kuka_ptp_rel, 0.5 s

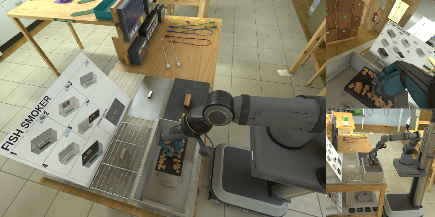R joints -97 39 -89 101 55 46 0, 484 251 164, -4 25 -97, 100 -2 -4, 7, tips 13 28 104, 20 48 106, 6 48 105. Torso joints 446. Base. Camera 428 431 655, 20 -55 -81, -96 -26 -6

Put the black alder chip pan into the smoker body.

PTP_REL {A1 6.33, A2 2.81, A3 11.27, A4 3.83, A5 5.34, A6 -7.21, A7 -3.61}
GRIP(0.0)
